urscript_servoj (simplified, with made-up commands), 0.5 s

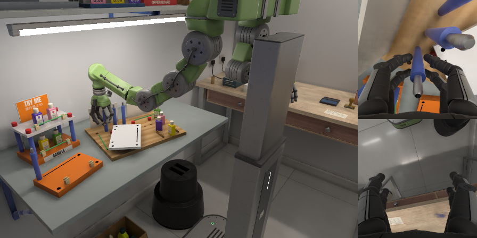R joints 100 -22 84 48 125 142 39, 10 -592 126, 0 0 -100, 97 -24 0, 126, tips 18 -74 147, 18 74 147, -18 74 147, -18 -74 147. L joints 9 31 12 65 126 140 134, 602 283 82, -1 0 -100, -95 -30 1, 21, tips 18 20 146, 18 -18 146, -18 -18 145, -18 18 145. Torso joints 828. Base. Camera -438 958 677, 57 -70 -44, -77 -64 2
right: servoj([1.7504, -0.3894, 1.4600, 0.8432, 2.1801, 2.4697, 0.6724])
right: rq_move(0)
right: set_thumb([0.018, -0.074, 0.147])
right: set_index([0.018, 0.074, 0.147])
right: set_middle([-0.018, 0.074, 0.147])
right: set_ring([-0.018, -0.074, 0.147])
left: servoj([0.1637, 0.5455, 0.2060, 1.1423, 2.2026, 2.4370, 2.3474])
left: rq_move(212)
left: set_thumb([0.018, 0.020, 0.146])
left: set_index([0.018, -0.018, 0.146])
left: set_middle([-0.018, -0.018, 0.145])
left: set_ring([-0.018, 0.018, 0.145])
set_torso([0.828])
set_base([0.000, 0.000, 0.0000])

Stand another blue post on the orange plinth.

left: servoj([0.1652, 0.5466, 0.1715, 1.1433, 2.2533, 2.3674, 2.3959])
left: rq_move(199)
left: set_thumb([0.018, 0.022, 0.147])
left: set_index([0.018, -0.022, 0.147])
left: set_middle([-0.018, -0.022, 0.147])
left: set_ring([-0.018, 0.022, 0.147])
